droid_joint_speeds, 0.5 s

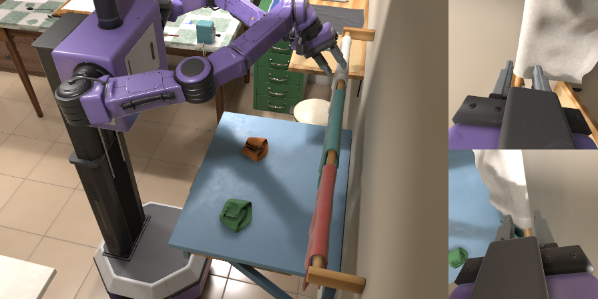R joints 97 -13 104 45 -95 -100 -3, 664 110 1179, 61 0 -80, 80 0 61, 37. L joints 63 70 113 118 -163 -55 6, 644 289 1156, 99 0 -13, -13 0 -99, 36. Torso joints 811. Base. Camera 648 -963 1865, -21 69 -70, 97 26 -3

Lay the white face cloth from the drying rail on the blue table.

[-0.02, -0.04, -0.04, -0.12, -0.04, 0.11, -0.09, 0.61, 0.14, -0.10, -0.04, -0.17, 0.33, 0.02, -0.26, 0.62, 0.000, 0.000, 0.000, 0.000]
